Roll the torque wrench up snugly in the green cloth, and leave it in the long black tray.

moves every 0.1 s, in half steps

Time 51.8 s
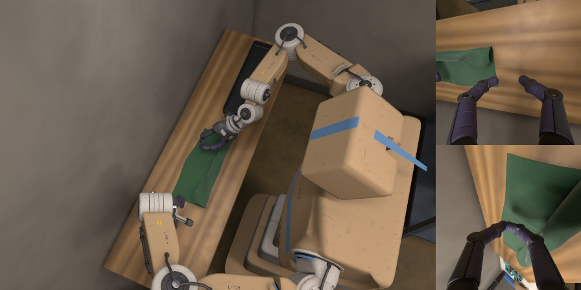C564 R486782383434573481574561472000t500491647i500500644e556714444 L465771319516597520463524410036t500527646i500474646e476686257

R573484469504506504500
R540492483t500522488i500478486
R510498494t500515492i500487493
Rt500509495i500495497
Rt500505497i500501500
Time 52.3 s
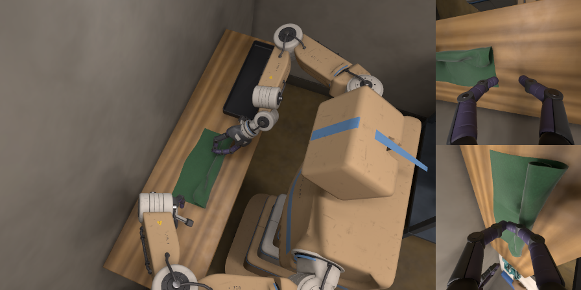C564 R495781379432572484573563472000t500491647i500502645e555714443 L465771319516597520463524410036t500527646i500474646e476686257

R506508498t500504497
R510528496500498500500
R498532502i500499499
R470516515t500509497i500492497
R450510523t500521491i500484491
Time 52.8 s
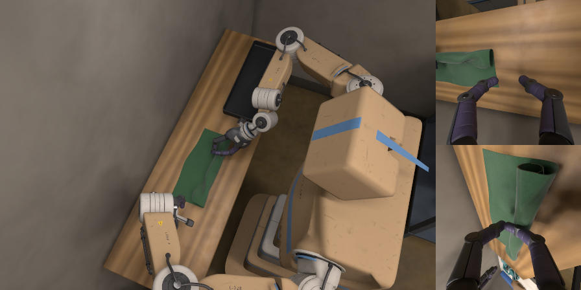C564 R494784379432572483573562472000t500488647i500499643e557718444 L465771319516597520463524410036t500527646i500474646e476686257

R440510527500500500500t500529484i500475482e496498500
R442514527t500530483i500475482e492500494
R444514525t500530484i500475483
R448512525
R448510523i500474482
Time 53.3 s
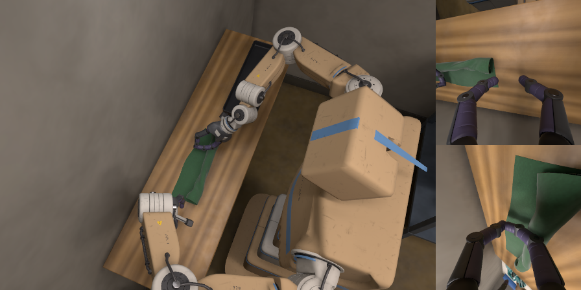C564 R478786386433572483573562472000t500490647i500499644e555717443 L465771319516597520463524410036t500527646i500474646e476687257

R466494517502502502500t500529484i500473481
R498468502504506504500
R538456483504510504500t500529484i500472481
R575470467504512502500i500471481
R575484467504510502500e486492492
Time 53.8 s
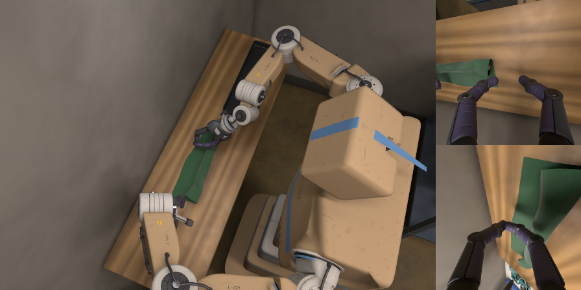C564 R481781384431572489571563469000t500491648i500500644e553714442 L465771319516597520463524410036t500527646i500474646e476686257

R540494483t500524486i500477485e488492492
Rt500516491i500486492
Rt500511494i500493496
Rt500507496i500499499
R506506496500498500500t500504497i500501500
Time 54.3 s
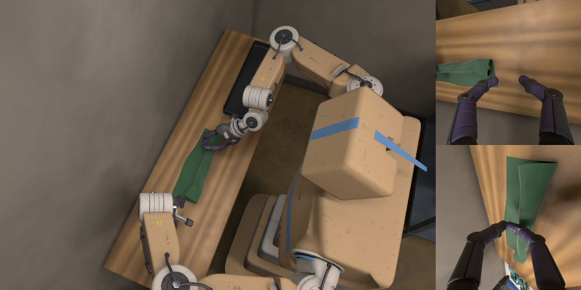C564 R486781383431571491570564468000t500491647i500502645e551713441 L465771319516597520463524410036t500527646i500474646e476687257

R510526494
R496530500498498500500
R470516513t500506498i500498500
R452510521500498500500t500517493i500490495
R442510527t500526487i500480487
